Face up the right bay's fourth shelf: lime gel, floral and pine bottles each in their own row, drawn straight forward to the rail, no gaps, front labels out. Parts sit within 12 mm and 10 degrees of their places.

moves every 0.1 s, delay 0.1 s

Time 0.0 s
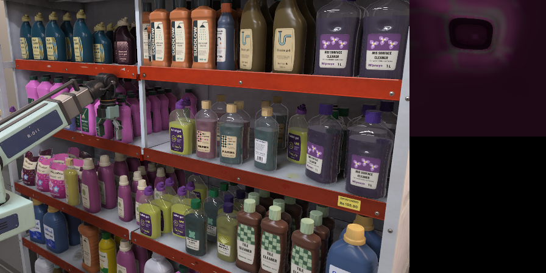C514 R403594622500600500581500441096e389546604

hold
R502499497501500499500
R506496492502500499496
R514491481504500497500
R524485469507500495491
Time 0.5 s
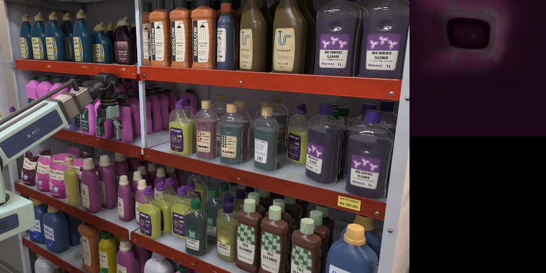C514 R405593620501600502581500441093e390546601

R534480457510500492500
R543475449512500491496
R550472445513500490500
R555471445514500489495
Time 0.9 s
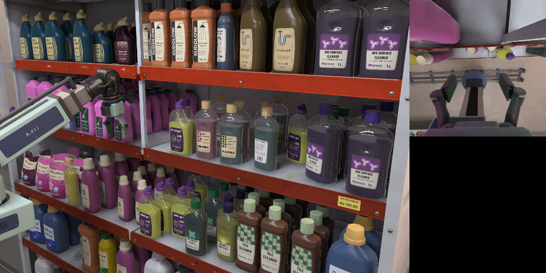C514 R419585604511598516581501441083e396540581

R557470446514500488500
R558470448515500488496
R560470450515500488500
R561469451515501489495
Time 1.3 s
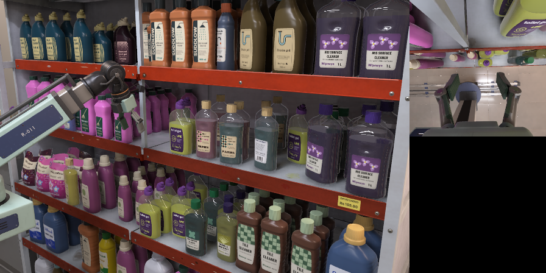C514 R439574585523591534581501442075e406535558

R562469452514501489500
R562469453514501489496
R563469453514500488500
R563469454515500488495
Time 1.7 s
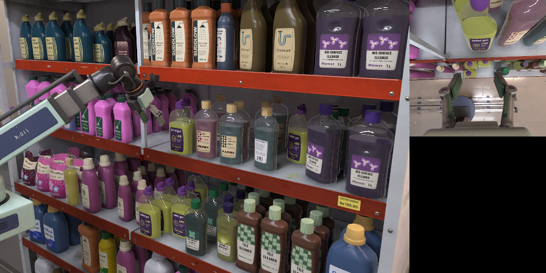C514 R461563569534580549581501442066e420530538

R564469454515501488500
R564469455515501489497
R560471457514501489500
R554473461512500490500
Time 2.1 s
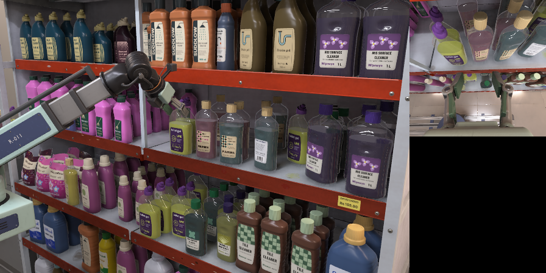C514 R483553553544565562581501442058e436527519

R543479469510500492500
R530485479507501495500
R518492488504501497500
hold
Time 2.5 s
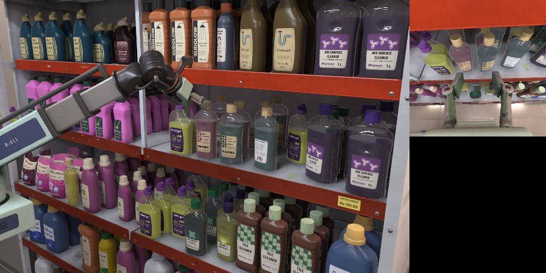C514 R495547544549555568581500441058e445526509

R502499498
hold
hold
hold
B500496500
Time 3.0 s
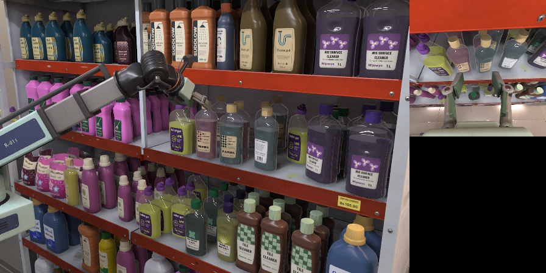C514 R496546544549555568581500441058e445526508

B500485500
B500470500
R503501498 B500457500
B500447500
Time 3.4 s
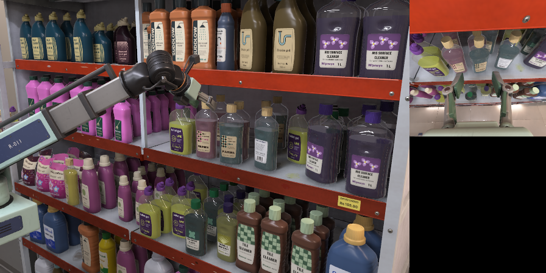C514 R505546537549555568581500441058e454526502

B500442500
B500441500
B500445500
B500453500
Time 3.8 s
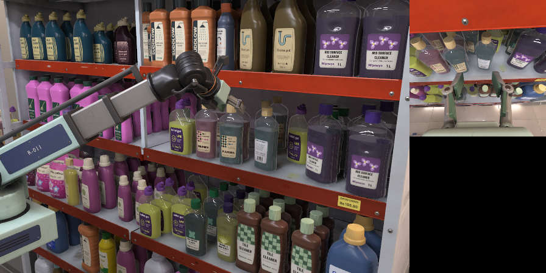C514 R525546522549555568581500441058e475526487

B500464500
B500478500
B500492500
hold
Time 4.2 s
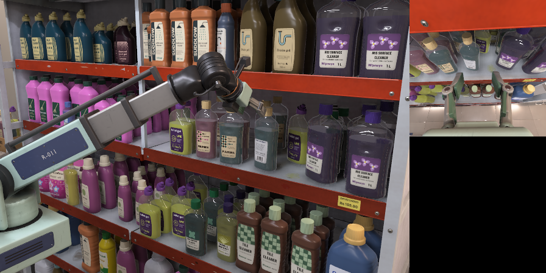C514 R535546516549555568581500441058e484526480

hold
hold
hold
hold
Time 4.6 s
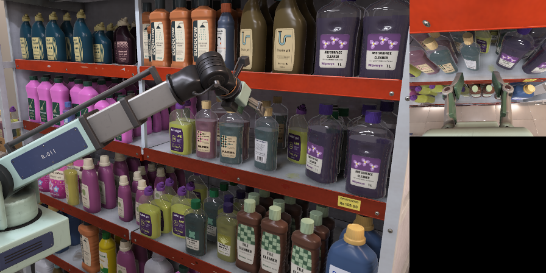C514 R534546516549555568581500441058e484526481

hold
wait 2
R500499500e500500500
hold
Re500500500
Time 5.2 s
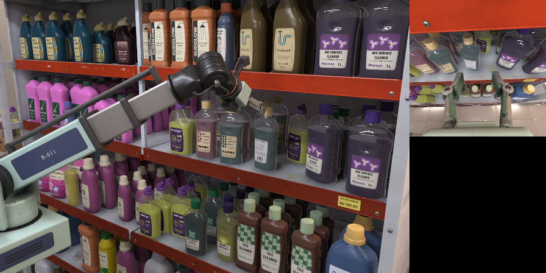C514 R534546516549555568581500441058e484527480

Re501501500
Re501502500
Re501502500
Re501502500
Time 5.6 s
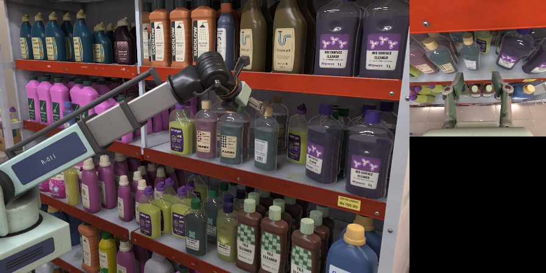C514 R534546516549555568581500441058e484527480

Re501503499
Re501503499
R500499500e501503499
Re501502500
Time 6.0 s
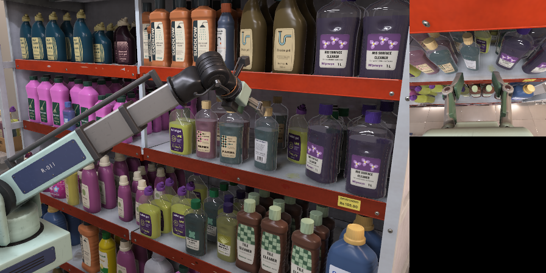C514 R534546516549555568581500441058e484528480

Re502503500
Re501503499
Re501503499
Re502504500
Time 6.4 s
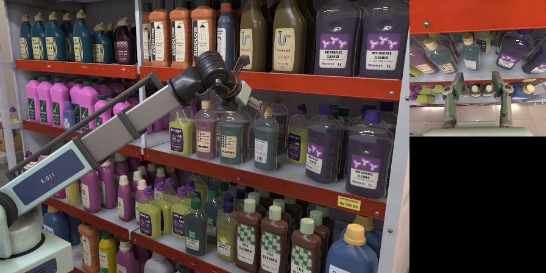C514 R534546516549555568581500441058e485529480

Re501503499
Re502503500
Re501503499
Re501503499
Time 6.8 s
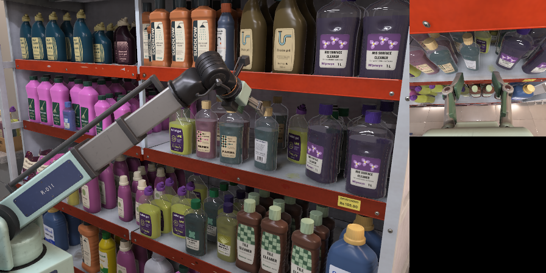C514 R534546516549555568581500441058e486529480

Re502504499
Re502503500
R500500500e501503499
Re501503500
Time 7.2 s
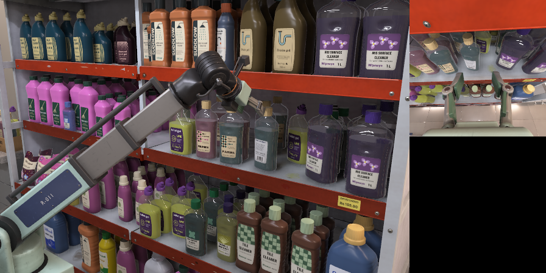C514 R534546516549555568581500441058e486530480

Re501504499
Re501502499
Re501502500
hold
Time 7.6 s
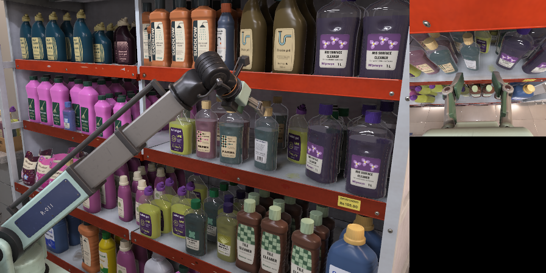C514 R534546516549555568581500441058e487531480

Re501502500
R500501500e501502501
Re500502500
hold
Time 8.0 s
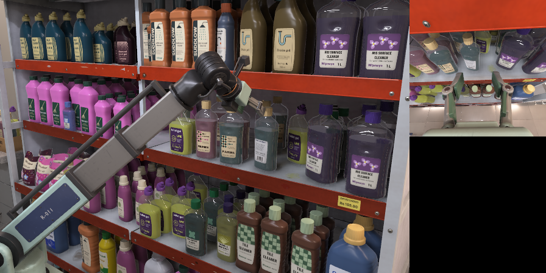C514 R534546516549555568581500441058e487531480

hold
hold
R497502508503499498500
R494504518506499496500
R487507536511498492500
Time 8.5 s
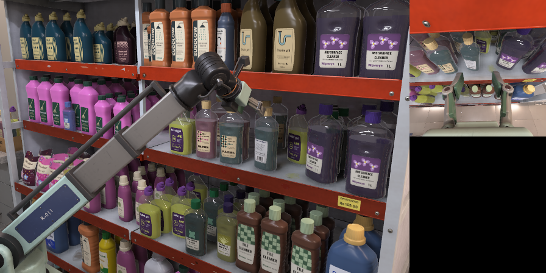C514 R533546517549553569581500442058e486533481

R481510552516497489500
R476512566520495486500
R473513574522495485500
R473513572522495486500
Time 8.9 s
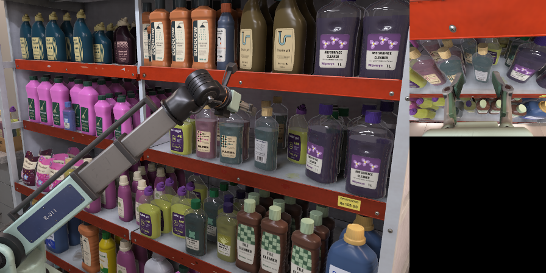C514 R527550536552532579584500445058e477550494

R475512565521496487500
R481510548517497490500
R487507533513497492500
R493503517
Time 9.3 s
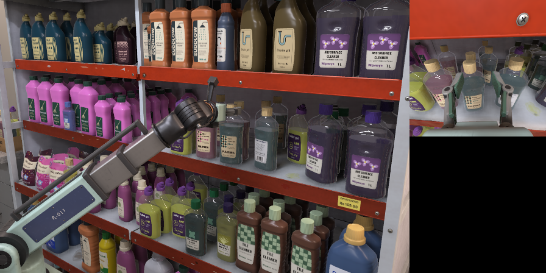C514 R519554557551506586586500449058e469566507

R498502507504499498500
hold
hold
hold
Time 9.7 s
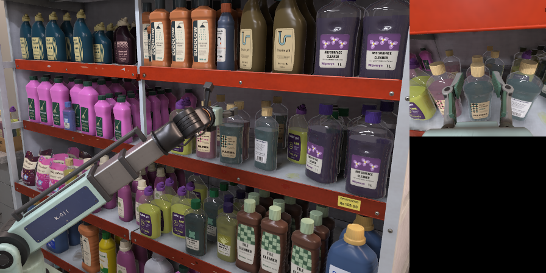C514 R518554560550500587587500450058e469568508

R504500508
R508500515
R514500524
R516500528
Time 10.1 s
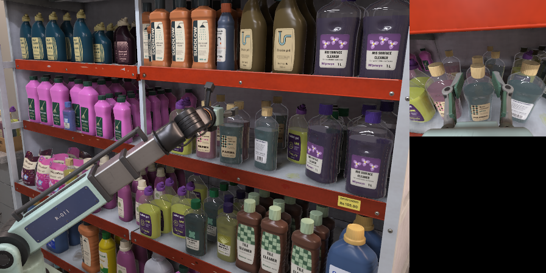C514 R520554563550500587587500450058e471568512

R515500526
R512500521
R507500512
hold
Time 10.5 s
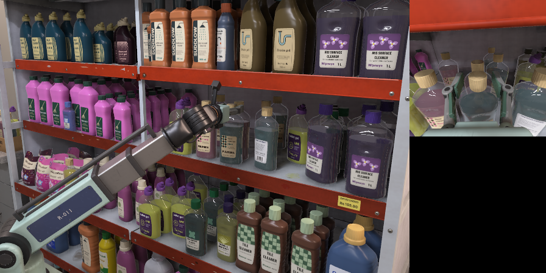C514 R525554571550500587587500450058e476568518

hold
R499500500499500500460
R500500500499500500460
R500500500500500500460
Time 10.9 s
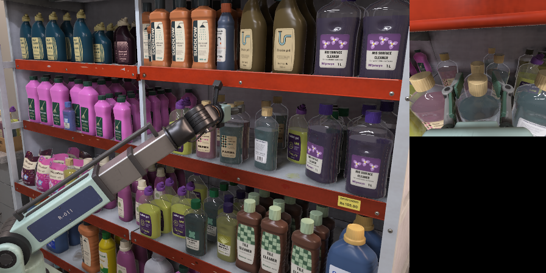C514 R525554572550500587587500450057e476567519

R500500500500500500460
R500500500500500500467
R500500500
R500499500
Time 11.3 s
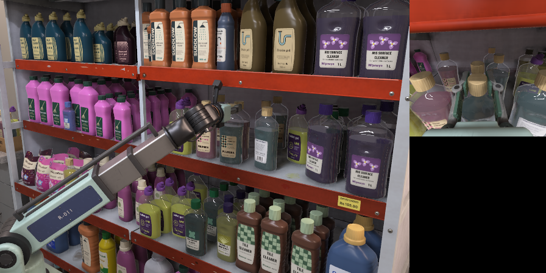C514 R525554572550500587587500450033e476567519

R500491500
R500484500
R500483499
R500489499
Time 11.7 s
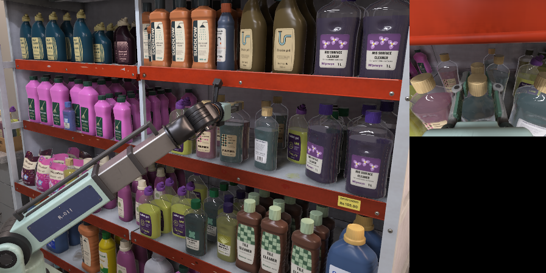C514 R525551572550501587587500450033e476564519

R500495500
hold
hold
hold
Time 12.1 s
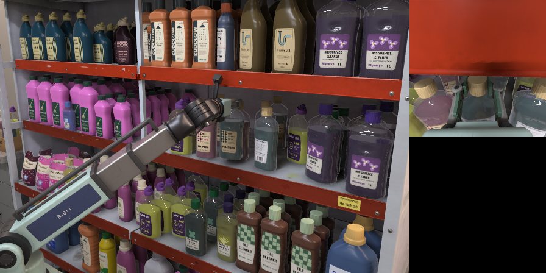C514 R525550572550500587587500450033e476563519

hold
hold
R499499500
hold
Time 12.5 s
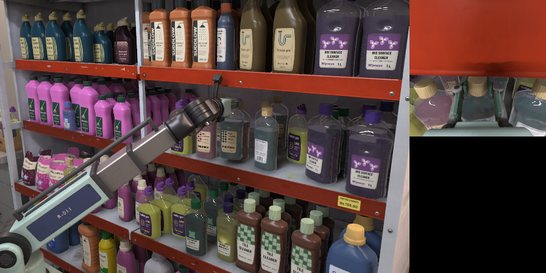C514 R525550572550500587587500450033e476563519

hold
hold
R501495492
R503492482500502500500
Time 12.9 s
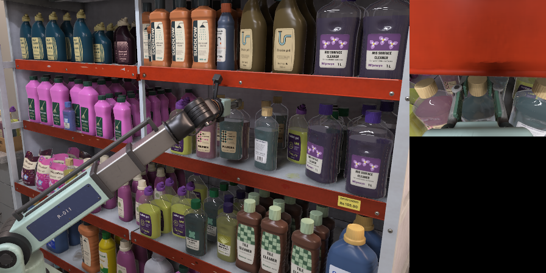C514 R525550572550500587587500450033e476563518

R508492464500503500500
R514495449500504500500
R526498438500506500500
R538499433500507500500
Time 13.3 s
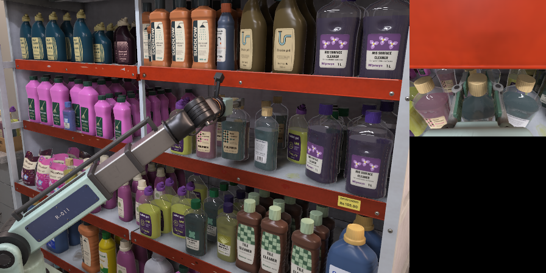C514 R528548559553500585585500447033e478561507

R551499437500507500500
R559498443500507499500
R563498457500507499500
R563499471500507500500
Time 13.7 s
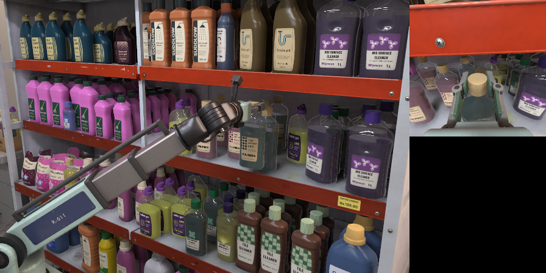C514 R546548538560500580580500440033e493560492

R556499486500507500500
R546500496500506500500
R532503502500505500500
R520506503
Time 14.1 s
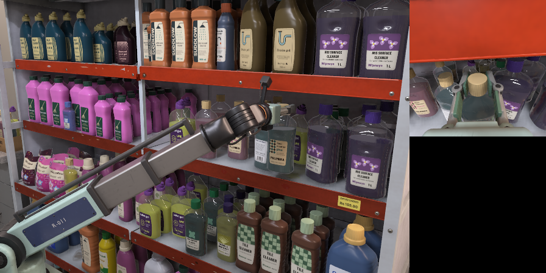C514 R565548533565500576576499435033e507560491

R510510502
R504512501
R500512500
R499511500
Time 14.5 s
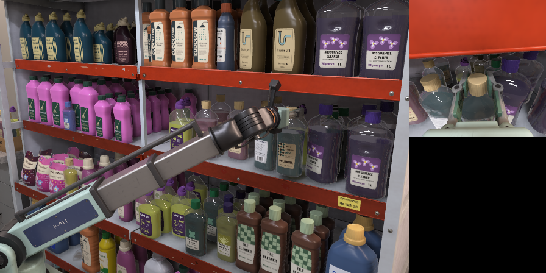C514 R569552533567500574574500433033e508564492

R499507500
hold
hold
R500500500
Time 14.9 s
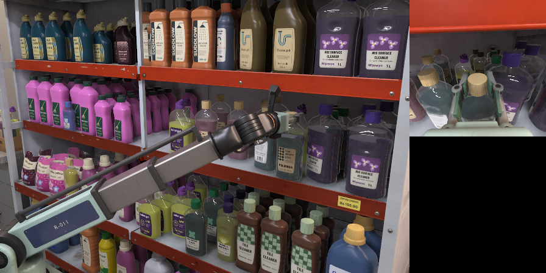C514 R569554533567500574574500433033e508565492

hold
R500501500500500500524
hold
hold
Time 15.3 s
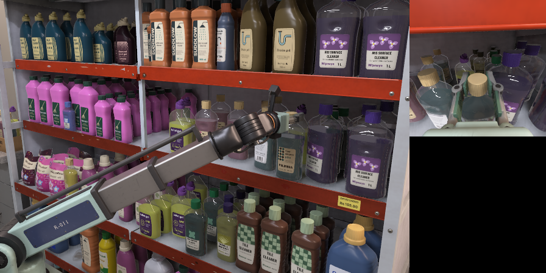C514 R569554533567500574574500433039e508565492

R500500500
hold
hold
hold
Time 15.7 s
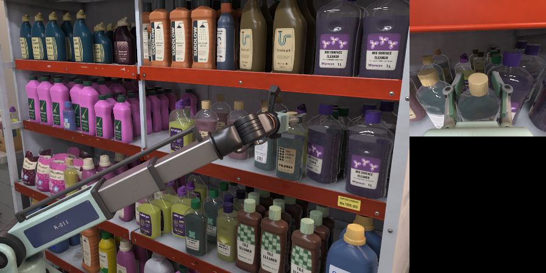C514 R569554533567500574574500433057e508565492

hold
R499499499
R494500495
R487500489
R474501481
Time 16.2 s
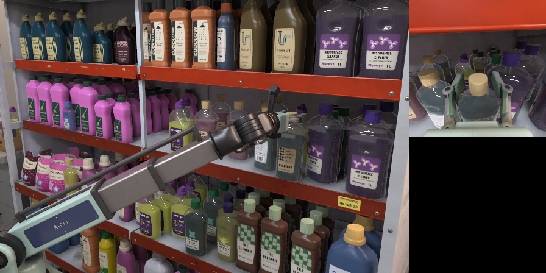C514 R568554533567500574574500433057e507565490

R462500477500501500500
R452500483
R446499496500500500500
R440500517500498500500
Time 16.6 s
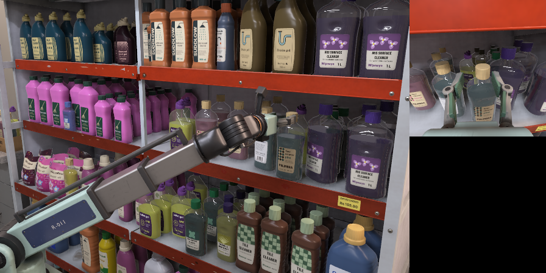C514 R554554526568500574574500432057e492566486

R436499533500497500500
R434499547500497500500
R437500553500497500500
R439500558501496500500
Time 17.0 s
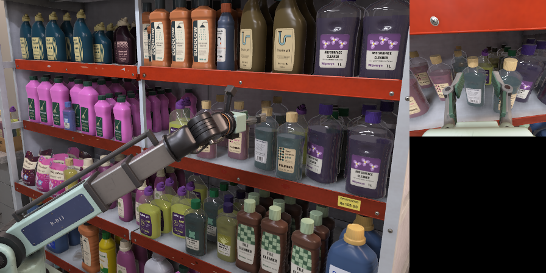C514 R532554538565500576576500435057e472568497

R441500560501496500500
R442499562500496500500
R443499561500496500500
R448499557500496500500
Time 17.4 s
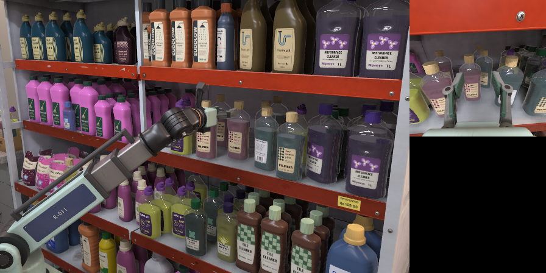C514 R512554559562500578578500438057e454569513

R455500550500496500500
R467500537
R477500525500498500500
R488499513
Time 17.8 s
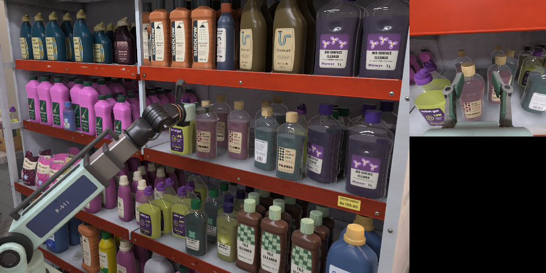C514 R497554575560500580580500440057e444569524

hold
hold
hold
R505500506
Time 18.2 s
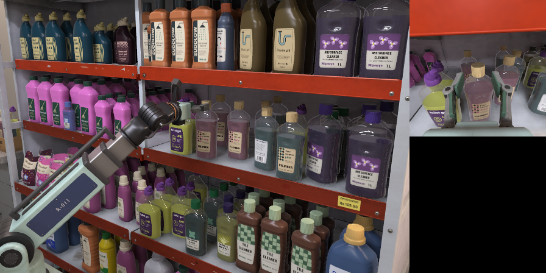C514 R495554577559500581581500441057e443569525

R510501513
R516501522
R519500526
R518500524
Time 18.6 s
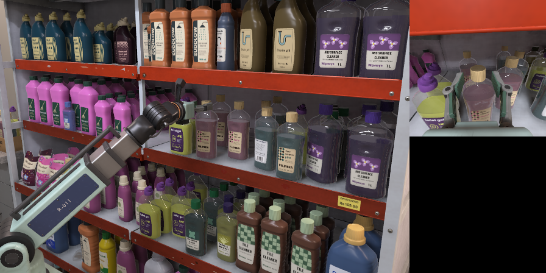C514 R499554583559500581581500441057e448569530

R514500519
R507500511
R503500505
hold
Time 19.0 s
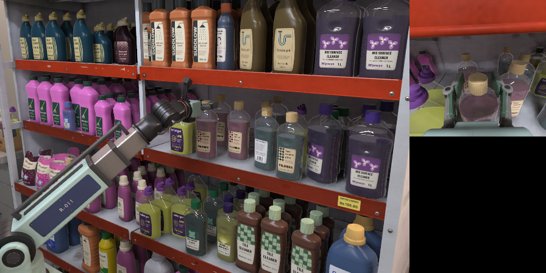C514 R503554588559500581581500441057e451569534

R500500500500500500460
R500500500500500500460
R500500500500500500460
R500500500500500500461
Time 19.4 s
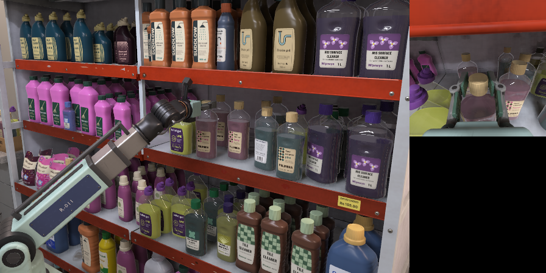C514 R503554588559500581581500441032e451569534

hold
hold
R500499500
R500493500
